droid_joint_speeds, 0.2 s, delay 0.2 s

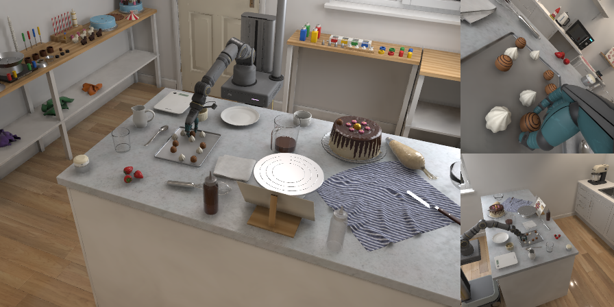R joints -11 53 -23 67 20 27 1, 682 -28 21, 0 0 -100, 98 -22 0, 22, tips 13 15 105, 12 63 105, 5 36 62. Torso joints 576. Base. Camera 2301 829 1162, -76 -31 -57, -38 92 1

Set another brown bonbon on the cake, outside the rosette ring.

[0.00, 0.00, 0.00, 0.00, 0.00, 0.00, 0.00, 0.78, 0.001, 0.021, 0.000, 0.000, -0.020, 0.000, 0.000, 0.000, 0.000, 0.000, 0.000, 0.000, 0.00]
